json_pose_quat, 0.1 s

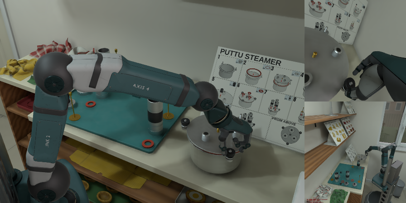R 574 -151 135, -1 0 -100, 95 -30 -1, 24, tips 11 18 124, 15 71 125, 7 43 74. Base. Camera 61 -690 781, 35 75 -56, 90 -43 -2
{"arm": {"position": [0.574, -0.151, 0.135], "rotation": [0.001, -0.807, -0.591, 0.003], "gripper": 0.024, "thumb": [0.011, 0.018, 0.124], "index": [0.015, 0.071, 0.125], "middle": [0.007, 0.043, 0.074]}, "base": [0.000, 0.000, 0.000]}

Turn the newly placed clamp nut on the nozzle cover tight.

{"arm": {"position": [0.584, -0.139, 0.135], "rotation": [0.000, -0.802, -0.597, -0.002], "gripper": 0.010, "thumb": [0.018, 0.024, 0.124], "middle": [0.007, 0.043, 0.075]}}
